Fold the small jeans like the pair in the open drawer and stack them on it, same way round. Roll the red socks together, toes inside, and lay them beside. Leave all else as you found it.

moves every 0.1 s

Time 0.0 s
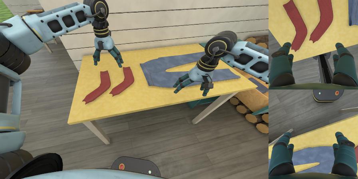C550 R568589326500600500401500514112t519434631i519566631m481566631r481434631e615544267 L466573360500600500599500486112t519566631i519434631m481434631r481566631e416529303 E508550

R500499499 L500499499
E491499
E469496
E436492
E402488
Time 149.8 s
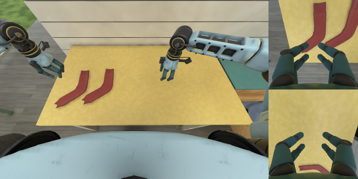C562 R545612335501600500492500400048t519468631i519532631m481532631r481468631e609546290 L397602330500600500600500500023t518520631i519480631m481480631r481520631e379543256 E500562

B509566500
B509563500
B508560500
B507558500
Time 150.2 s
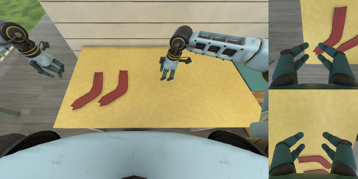C562 R545612335501600500492500400048t519468631i519532631m481532631r481468631e609546290 L397602330500600500600500500023t518520631i519480631m481480631r481520631e378543256 E500562

B507555500
B507551500
B506547500
B505543500
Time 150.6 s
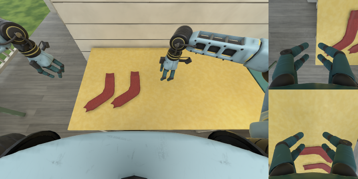C562 R545612335501600500492500400048t519468631i519532631m481532631r481468631e608546290 L398602330500600500600500500023t518520631i519480631m481480631r481520631e378543256 E500562

B505538500
B505533500
B504529500
B503524500
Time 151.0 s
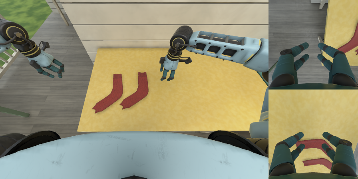C562 R545612335501600500492500400048t519468631i519532631m481532631r481468631e607546290 L398602330500600500600500500023t518520631i519480631m481480631r481520631e377543256 E500562

B502518500
B502513500
B501508500
hold
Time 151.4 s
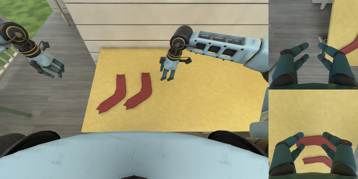C562 R545612335501600500492500400048t519468631i519532631m481532631r481468631e606546290 L398602330500600500600500500023t518520631i519480631m481480631r481520631e376543256 E500562

hold
hold
hold
hold
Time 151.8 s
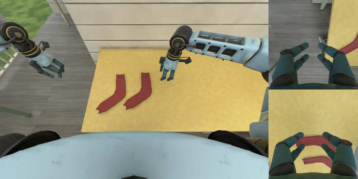C562 R544612335501600500492500400048t519468631i519532631m481532631r481468631e605546290 L397602330500600500600500500023t518520631i519480631m481480631r481520631e375543256 E500562

hold
R501503499e499504501 L501503499e500503502
R501511499e499511501 L501510499e501510502
R501521499e499520501 L501520499e500518502
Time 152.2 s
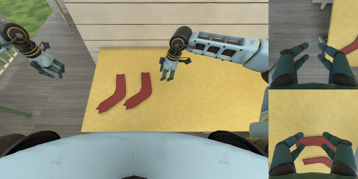C562 R544612335501600500492500400048t519468631i519532631m481532631r481468631e605546290 L397603330500600500600500500023t518520631i519480631m481480631r481520631e375543256 E500562

R501527499e499524501 L501526499e501522502
R500527499e499525501 L501527499e500524501
R500525499e499524501 L501525499e500524501
R500522499e499523501 L500522499e500523501
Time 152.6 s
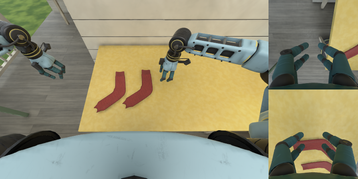C562 R544614335501600500492500400048t519468631i519532631m481532631r481468631e605546290 L397604330500600500600500500023t518520631i519480631m481480631r481520631e375543256 E500562

R501518499e500521500 L500517499e501520501
Re500516500 L500510499e500516501
L501504499
hold
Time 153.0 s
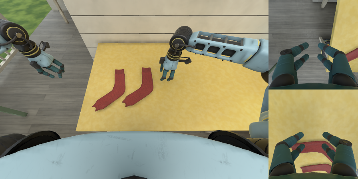C562 R545612335501600500492500400048t519468631i519532631m481532631r481468631e605547290 L397602330500600500600500500023t518520631i519480631m481480631r481520631e375543256 E500562

hold
hold
R498500499500499500500t500507500i500493500m500493500r500507500 L502500498500498500500t500502500i500498500m500498500r500502500
R496500500500497500500t500503500i500495500m500495500r500505500 L504500497500496500500
R492500501500495500500t500513497i500480495m500480495r500520495 L506500496500494500500i500498500
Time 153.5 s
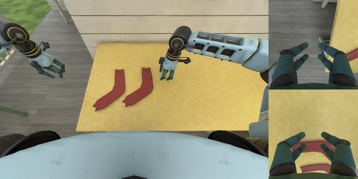C562 R544612336501600500494500400039t519472631i519527631m481527631r481472631e605547291 L398603330500600500600500503026t518522631i519479631m481479631r481522631e375544256 E500562

R490500501500493500500t500505500i500495500m500495500r500505500 L508499495500492500500
R486500502500492500500t500503501i500498501m500498501r500503501 L510499494500489500500
R484500503500490500500t500505500i500493499m500492499r500508499 L511500493500487500500
R481500504500488501500t500516494i500475490m500475490r500525490 L513500492500484500500
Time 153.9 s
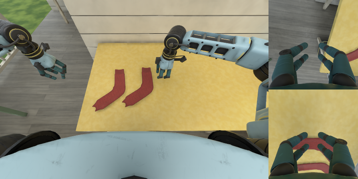C562 R539612337501600499504499400020t519480630i519517630m481517630r481483630e601547293 L401603328500600500599500516027t518522631i519478631m481478631r481522631e375544256 E500562

R478500504501486501500t500500501i500502501m500502501r500498501 L516501491500482500500
R475500505501484501500t500494502m500510503r500490503 L518501490500480500500
R473500505501483500500 L520502489500478500500
R473500505500482500500 L520502488500477500500
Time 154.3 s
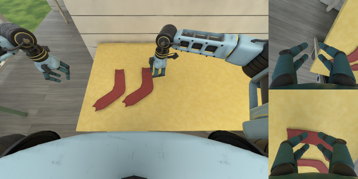C562 R530612339501600500522500402025t519479631i519520631m481520631r481480631e595548298 L407603325499600500592500539027t518522631i519478631m481478631r481522631e375544255 E500562

R473500504500482500500 L521503488500476499500
R473500504500482501500 L521503488500476499500
R473500504501482501500 L521504488500476499500
R473501505501482501500 L521504488500476500500
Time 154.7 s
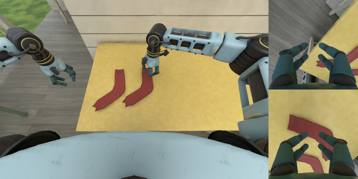C562 R521613340500600499542499409027t519478631i519522631m481522631r481478631e587548302 L414605321500600501578500563027t518522631i519478631m481478631r481522631e375545255 E500562

R473501505501482500500 L521504489500476500500
R474501504500482500500 L521505489500476500500
R474500504500482500500 L522505489500476500500
R475500503500482501500 L522505489500476499500
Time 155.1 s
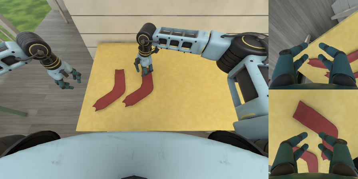C562 R512613342501600499560499420027t519478631i519522631m481522631r481478631e579549305 L421607318499600501557500582027t518522631i519478631m481478631r481522631e375545256 E500562

R475500503501482501500 L522505489500476499500
R475501503501482501500 L522506489500476499500e503496508
R475501503501482501500 L522506488500476500500
R476502503500482501500 L522506488500476500500
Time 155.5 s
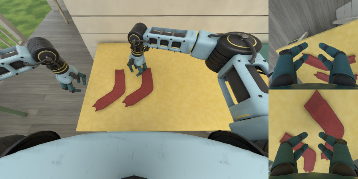C562 R503614344500600500576499435027t519478631i519522631m481522631r481478631e571550307 L428609314500600501532499595027t518522631i519478631m481478631r481522631e376544258 E500562

R476502503500482501500 L522506489500476500500
R477502503501481500500 L522507489500476500500
R476501503501481500500 L522507489500476499500
R477501502501482500500 L522507489500476499500
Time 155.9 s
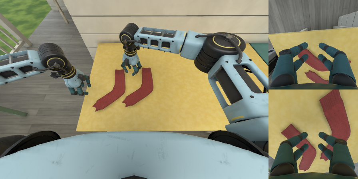C562 R495615345501600499588499453027t519478631i519522631m481522631r481478631e562550307 L435612311500600501504499600027t518522631i519478631m481478631r481522631e377544262 E500562

R477502502500482501500 L522507489500476499500e507496514
R478503502500482501500e475503499 L523508489500477500500
R478505502501482501500 L523510490500476500500
R478506502501482500500 L523511490499476500500
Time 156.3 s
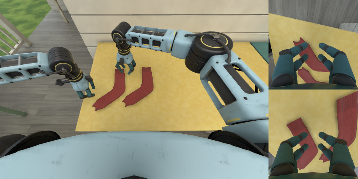C562 R487614346500600499596500472028t519478631i519522631m481522631r481478631e553550307 L442613308499600501477499597027t518522631i519478631m481478631r481522631e379541267 E500562

R478509501501482500500 L522512490500476499500
R480511500500483500500 L521513490500478499500
R483511500501484501500 L520513490500479499500
R485510500501486501500 L519512491500482500500
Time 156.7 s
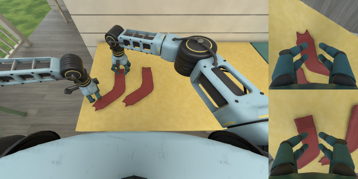C562 R481618347501600499599499490028t519478631i519522631m481522631r481478631e545552306 L448617305500600500455500589027t518522631i519478631m481478631r481522631e382542273 E500562

R487510500501488501500 L517510492500484500500
R489508500500489500500 L514508494500486500500
R491507500501491500500 L512507495500488499500
R493505500501493500500 L509506496500491499500
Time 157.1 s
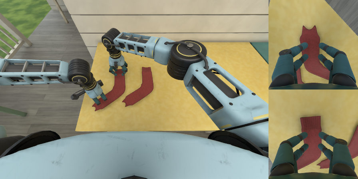C562 R476621347501600500600499504027t519478631i519522631m481522631r481478631e539554304 L454621303500600500439500579027t518522631i519478631m481478631r481522631e385543278 E500562

R495504500501495501500 L507504497500493500500
L505502497500496500500
hold
hold
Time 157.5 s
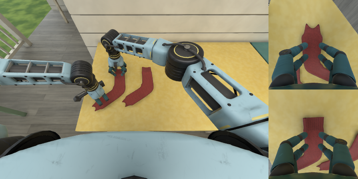C562 R475622347500600500600500507027t519478631i519522631m481522631r481478631e537555303 L455622302500600500435500576027t518522631i519478631m481478631r481522631e386543279 E500562

R501499498
hold
hold
R501502499 L501503499
R501506499 L501506499
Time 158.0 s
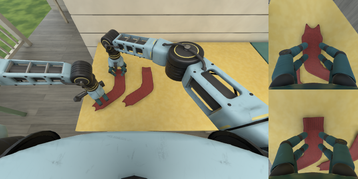C562 R475622347500600500600500507027t519478631i519522631m481522631r481478631e537555303 L455622302500600500435500576027t518522631i519478631m481478631r481522631e386543279 E500562

R501510499 L501511499
R501512499 L501513498
R501514499 L502515498
R501514498500500500500 L502514497
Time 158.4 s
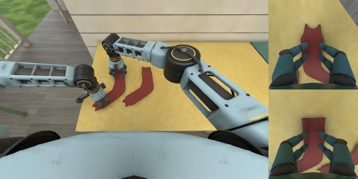C562 R475627347500600500600500507027t519478631i519522631m481522631r481478631e536557303 L455627302500600500435500576027t518522631i519478631m481478631r481522631e387545280 E500562

R501513498 L502513498
R501510499 L502511498
R501506499
hold
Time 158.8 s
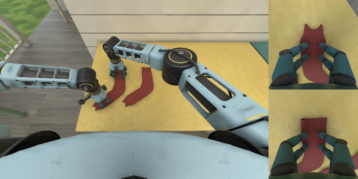C562 R475630348500600500600500507028t519478631i519522631m481522631r481478631e535559302 L455630302500600500435500576027t518522631i519479631m481478631r481522631e388547282 E500562

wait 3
Li500499501
Rr500499500
Lt501500500
Rt500504500i500495500m500495500r500505500 Lt500495500i500504500m500504500r500495500
Li500505500
Rt500504500i500495500m500495500 Lt500495500m500504500r500495500
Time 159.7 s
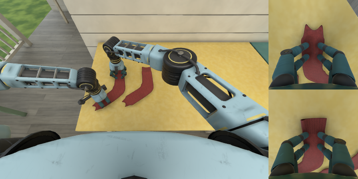C562 R475630348500600500600500507021t519481631i519518631m481518631r481482631e535559302 L455630302500600500435500576020t518518631i519482631m481481631r481519631e388547282 E500562

Rt500504500i500495500m500495500r500505500 Lt500495500i500505500m500504500r500495500
Rt500504500i500495500m500495500r500504500 Lt500495500i500504500m500504500r500495500
Rt500504500i500495500m500495500r500504500 Lt500495500i500504500m500504500r500495500
Rt500504500i500495500m500495500r500504500 Lt500495500i500504500m500504500r500495500
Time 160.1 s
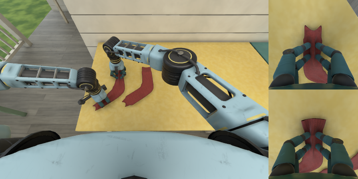C562 R475630348500600500600500508010t519486631i519513631m481513631r481486631e535559302 L455630302500600500435500576009t518512631i519487631m481486631r481513631e388547282 E500562

Rt500504500i500495500m500495500r500504500 Lt500495500i500504500m500504500r500495500
Rt500504500i500495500m500495500r500504500 Lt500495500i500504500m500504500r500496500
Rt500504500i500495500m500495500r500504500 Lt500495500i500504500m500504500r500496500
Rt500504500i500495500m500495500r500504500 Lt500495500i500504500m500504500r500496500
Rt500504500i500495500m500495500r500505500 Lt500495500i500504500m500504500r500496500
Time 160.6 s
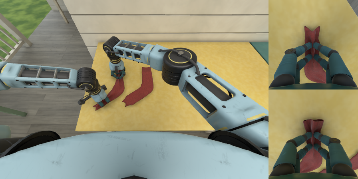C562 R475630348500600500600500508002t519490631i519508632m481508632r481490631e535559302 L455630302500600500435500576000t518506632i519490631m481490631r481508631e387547282 E500562

Rt500505500i500494500m500494500r500501500 Lt500499500i500499500m500499500r500495500
Rt500501499i500498499m500493499r500500499 L500502499m500499500r500495500
Rt500507497i500489495m500489495r500511496 Li500500499r500494499
Rt500513494i500480490m500482490r500520491 Lt500497499i500502499m500503499r500498499
Rt500518491i500474485m500476485r500527486 Lt500492497i500511496m500511496r500490495
Lt500487493i500519491m500520491r500483490
Lt500484491i500524488m500524487r500478486
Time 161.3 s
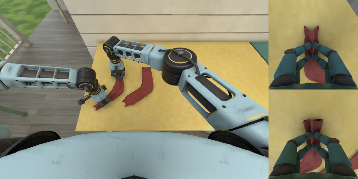C562 R475630348500600500600500507000t519491631i519507632m481506632r481489632e535559302 L455630302500600500435500576000t518505631i519489631m481489631r481505631e387547282 E500562

hold
Lr500478487
Lm500523488
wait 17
R502498499 L500497499
R502493499 L500492499
R501486499 L500486499
R501481499 L501481499e498491497
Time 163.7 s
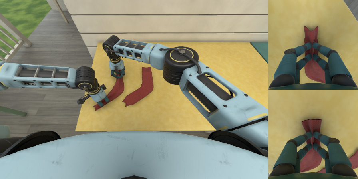C562 R475628347500600500600500508000t519491631i519507632m481506632r481490632e536558302 L455628301500600500435500576000t518505631i519489631m481489631r481505631e387546280 E500562

R501478498 L502478499e497488497
R502478499 L501478499
R502481499 L501480499
R502484499 L501484499
